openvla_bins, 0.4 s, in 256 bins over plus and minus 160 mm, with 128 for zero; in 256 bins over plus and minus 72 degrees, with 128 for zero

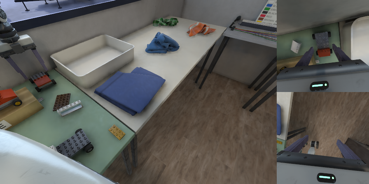R 443 -43 254, 0 69 73, 90 32 -30, 128. L -529 -103 627, 0 69 72, 68 -53 51, 84. Base. Head 24 46. Camera 463, 0 -69 -73

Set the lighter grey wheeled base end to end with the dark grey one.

128 128 128 128 128 128 255 128 145 145 128 128 128 166 128 128 128 128 128
